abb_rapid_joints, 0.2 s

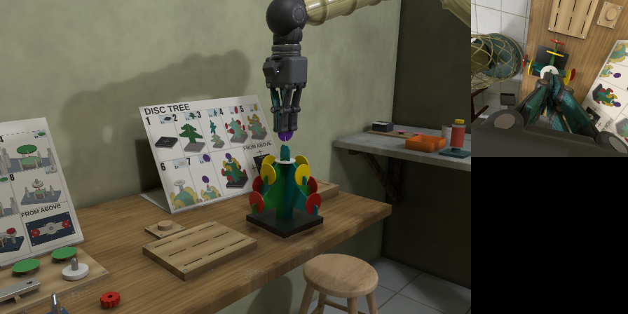R joints 132 15 66 102 -51 -74 -8, 625 111 246, -1 1 -100, 98 -17 -1, 2. Torso joints 510. Camera 102 863 411, 65 -72 -25, -75 -67 -2
MoveAbsJ [131.9,15.5,66.1,102.5,-50.9,-73.8,-7.6], vmax, fine, tool0;
g_MoveTo 2.2;
Set_torso [510.3];

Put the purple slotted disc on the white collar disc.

MoveAbsJ [131.8,15.4,66.1,102.5,-50.9,-73.7,-7.5], vmax, fine, tool0;
g_MoveTo 0.0;
